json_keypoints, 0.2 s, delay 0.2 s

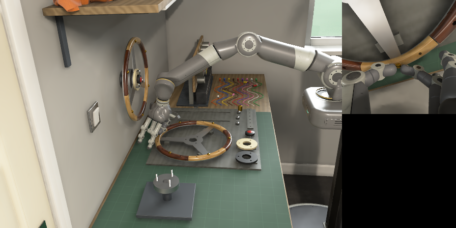R 841 64 49, 21 -5 -98, 44 90 5, 7, tips 0 -17 158, 30 97 176, 0 13 160, -30 95 176. Base. Camera 473 1546 879, 18 -89 -43, -98 -17 -6
{"arm": {"points": [816.0, 70.1, 166.6, 835.4, 52.4, 48.7, 847.1, 76.2, 50.0], "thumb": [0.0, -17.1, 158.1], "index": [30.3, 96.6, 175.9], "middle": [0.0, 12.8, 160.3], "ring": [-30.3, 94.8, 175.7]}, "base": [0.0, 0.0, 0.000]}

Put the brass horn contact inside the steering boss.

{"arm": {"points": [813.8, 69.2, 172.5, 830.5, 45.8, 54.4, 847.7, 80.9, 56.3], "thumb": [0.0, -23.9, 158.1], "index": [30.3, 117.9, 162.7], "middle": [0.0, 22.0, 160.3], "ring": [-30.3, 116.9, 162.7]}}
